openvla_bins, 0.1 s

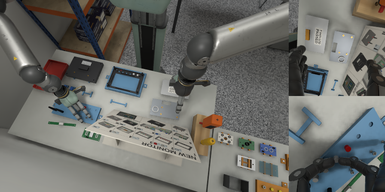R -366 56 803, 11 47 88, 56 70 -44, 6, tips 0 -13 129, 23 97 133, 0 10 131, -23 97 133. L 152 -8 642, 3 34 94, -7 94 -34, 126, tips 0 76 145, 23 -74 147, 0 -74 147, -23 -74 147. Base. Camera 789, -2 -35 -94

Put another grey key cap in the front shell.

128 128 128 128 128 128 0 128 128 128 128 126 129 128 128 128 128 126 129 128 128 128 128 128 128 255 128 128 128 128 128 128 128 128 128 128 128 128 128 128 128
